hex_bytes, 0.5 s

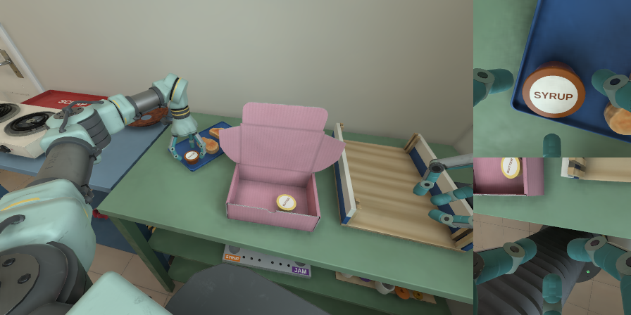R 342 292 210, -38 90 23, 65 44 -62, 31, tips 0 -24 147, 20 12 147, -20 12 147. L -172 496 578, 7 99 -10, -6 10 99, 76, tips 0 46 146, 39 -22 147, -40 -23 147. Base. Head 28 42. Camera 543, 0 67 74, 100 0 0

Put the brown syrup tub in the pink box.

800800800800800800C6F8008008008008008008008008008148138C480080080076C800800800800800800800800800800800800800800
